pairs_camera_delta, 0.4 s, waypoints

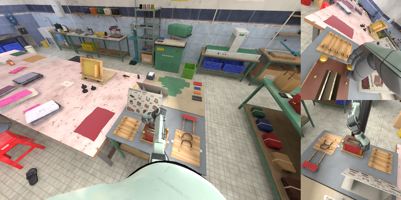R -29 220 979, 1 70 72, -83 -40 39, 29, tips 19 32 148, 31 80 150, 8 80 149, -13 48 79. Base. Head 23 46. Camera 1011, 0 -70 -72

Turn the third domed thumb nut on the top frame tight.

position x=-1 y=-1 z=+0 rotation rx=-0.4 ry=-25.3 rz=-25.6 grip=-1 thumb thumb_x=+0 thumb_y=+0 thumb_z=+0 index index_x=+0 index_y=+0 index_z=+0 middle middle_x=+0 middle_y=+0 middle_z=+0 ring ring_x=+0 ring_y=+0 ring_z=+0 | base forward=+0 left=+0 turn_left=+0.0
